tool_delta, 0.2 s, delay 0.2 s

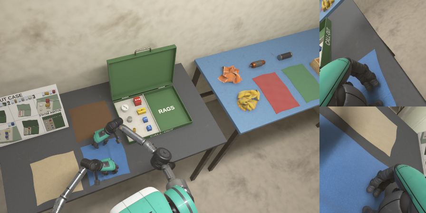R -174 1623 744, -1 100 -1, -93 -1 -37, 23, tips 16 30 123, 23 69 125, 6 68 125, -10 40 65, -21 39 58. L -103 1623 570, 1 100 1, -93 1 -38, 23, tips 15 -29 123, 23 -68 125, 6 -68 125, -9 -40 64, -21 -39 59. Base. Camera 1637, 10 83 54, 99 -12 0

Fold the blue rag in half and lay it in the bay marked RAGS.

R500499505501500500493t501507499i500495499m500495499r500500500l500500501 L500501504499500500492t500493499i500504500m500504499r499500500l500500500 B500500500
